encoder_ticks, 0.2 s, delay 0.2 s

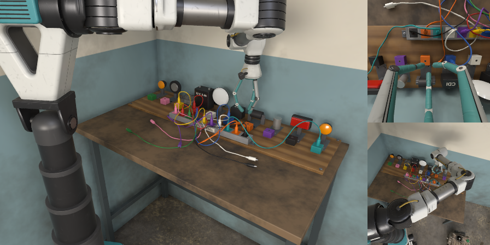R joints 81 79 -101 92 87 -69 -15, 475 -591 102, 0 0 -100, 87 49 0, 24, tips 0 -18 200, 16 9 200, -16 9 200. Torso joints 457. Base. Camera -655 -488 608, 88 13 -46, 14 -99 -1
2966,2942,896,3098,3037,1259,1877,24,0,-18,200,16,9,200,-16,9,200,457,0,0,2048

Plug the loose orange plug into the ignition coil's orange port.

2961,2918,908,3084,3036,1250,1653,24,0,-18,200,16,9,200,-16,9,200,457,0,0,2048
